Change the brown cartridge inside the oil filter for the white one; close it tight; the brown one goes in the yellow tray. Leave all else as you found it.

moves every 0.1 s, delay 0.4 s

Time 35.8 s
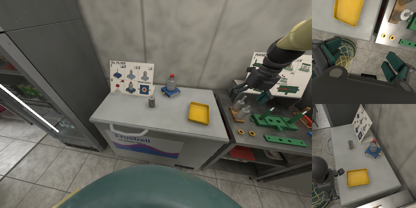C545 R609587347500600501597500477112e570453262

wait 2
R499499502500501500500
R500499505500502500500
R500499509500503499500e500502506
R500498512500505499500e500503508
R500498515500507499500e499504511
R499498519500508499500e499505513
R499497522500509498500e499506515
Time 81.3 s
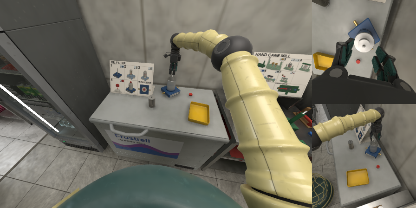C545 R534607460500600499531501595062e563534344

R500518500
R500525500
R500526499
R499521499
R500512499
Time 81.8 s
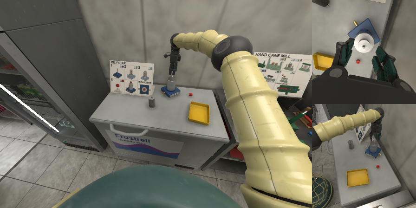C545 R534608460500600499531501595062e563534345

R500506500
hold
hold
hold
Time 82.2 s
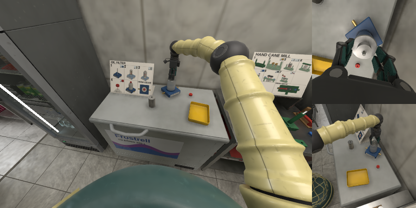C545 R533619460500600499531501595062e564538346

R500499499500500500468
hold
hold
hold
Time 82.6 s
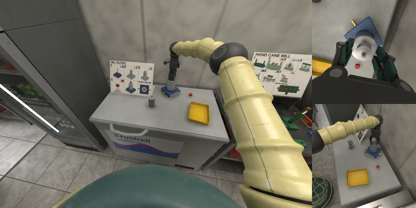C545 R533621460500600499531501595062e564539346

hold
hold
hold
hold
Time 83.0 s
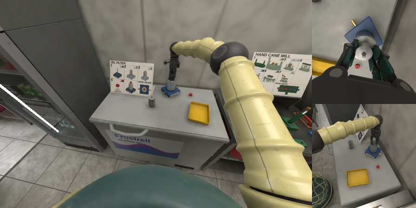C545 R534620460500600499531501595040e564538346

R499491500
R499480500
R500466500
R500456499
R500453500
R499453500
R499454500
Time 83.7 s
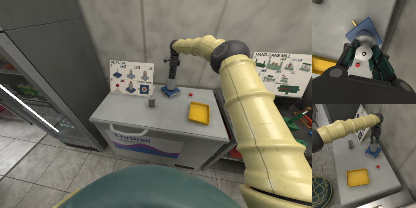C545 R533613459500600499531501595040e563535345

R499454500e495492496
R500454499
R501458497
R501469486
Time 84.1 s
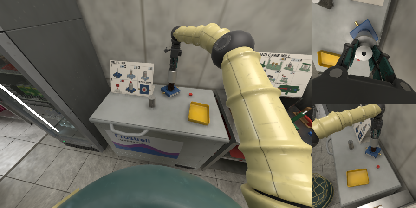C545 R533593460500600499531501595040e561529343

R501483474
R504498463
R504510457
R504520455
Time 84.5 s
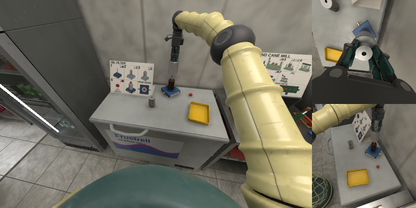C545 R534576457500600499531501595040e561523340

R503529453e531471473
R503536452e529478477
R504542454e523485482
R504547459e517491488
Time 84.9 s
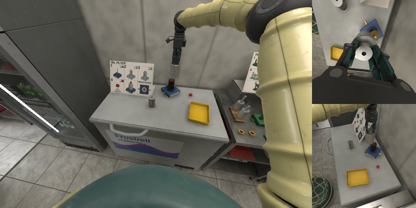C545 R535579442500600500531500595040e571507331

R502551465e512499495
R501553472e508505502
R501554480e503512508
R501547489e500514511
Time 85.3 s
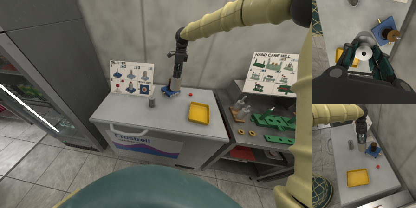C545 R537596422500600500531500595040e583496321

R501536495e498514511
R500524498e498511509
R499515499e498507506
R499508500e499504504
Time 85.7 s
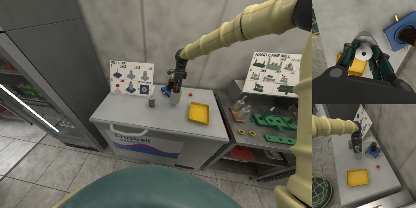C545 R537620411500600499531501595040e587498321

R500502500e500502501
hold
hold
R500500500
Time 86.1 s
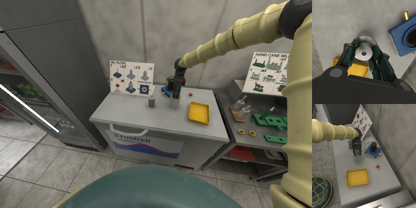C545 R538630411500600499531501595040e586503325

R500501500500500500519
hold
hold
hold
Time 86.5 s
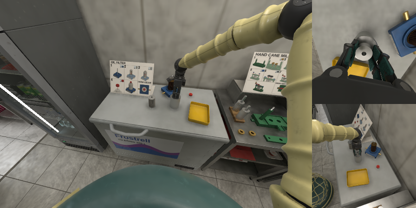C545 R538630411500600499531501595040e586503325

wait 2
R500491500500500499519
R500480500
R499468501
R499461505
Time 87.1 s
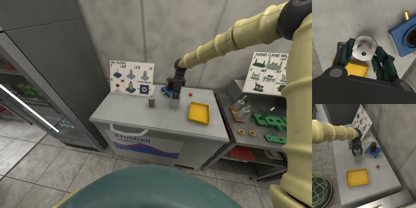C545 R538631411500600499531501595059e586504325

R498459521
R497462538e494508509
R495469550
R495477556
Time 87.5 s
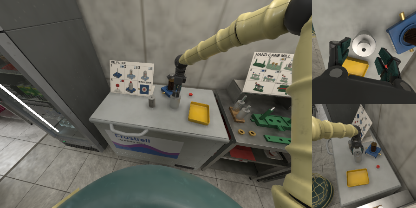C545 R538623411501600499531500595078e586500322

R495483560
R494489560501500500500
R495501556
R496511548
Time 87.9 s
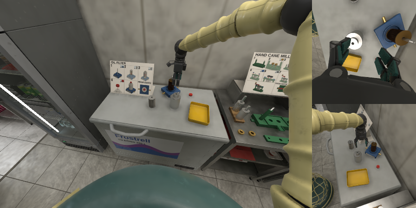C545 R537606426500600499531501595078e583502325

R497517531
R498517514
R499510504
hold
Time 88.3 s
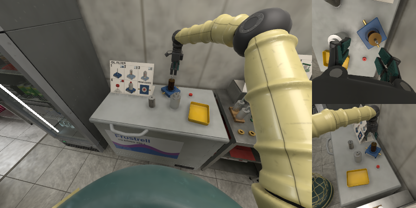C545 R535601451500600499531501595078e569521339

hold
hold
R500500500
hold
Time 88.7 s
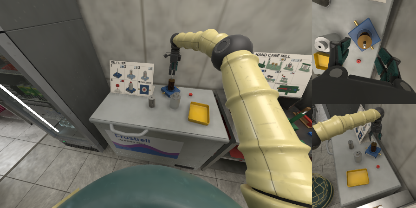C545 R534607459500600499531501595078e563533344

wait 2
R500512500500500500497
R500524500
R500535500e505516505
R500539500
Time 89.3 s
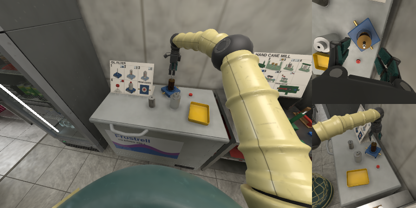C545 R534607460500600500531500595078e563533344

R500540499
R500535500
R499526500
R500516500
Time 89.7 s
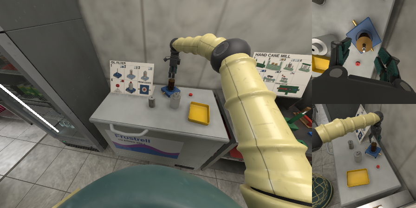C545 R534616460500600500531500595075e564537345

R500508499
hold
hold
hold
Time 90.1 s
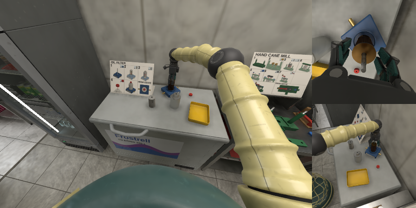C545 R533633460500600499531501595075e564545347

R500499500500500500471
hold
hold
hold
